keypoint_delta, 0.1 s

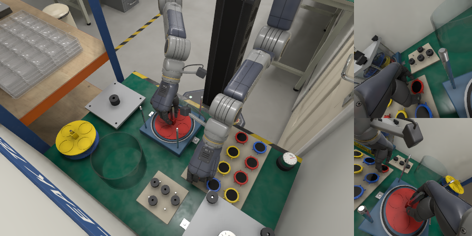R -29 631 406, 15 98 -11, -58 0 -82, 8, tips 16 30 124, 17 61 126, 7 45 63, -10 43 56, -22 42 51. L 48 658 226, -3 100 1, 44 0 90, 26, tips 15 -18 124, 15 -76 125, 6 -44 73, -10 -40 66, -21 -39 59. Base. Camera 691, -1 84 54, 100 2 0

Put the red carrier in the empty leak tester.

R500500500506500508495500493t500493500i499510500m500500502r500499502l501499501 L501509499502500505497500496t500504500i500497500m500500501r500500500l500500500 B500500500
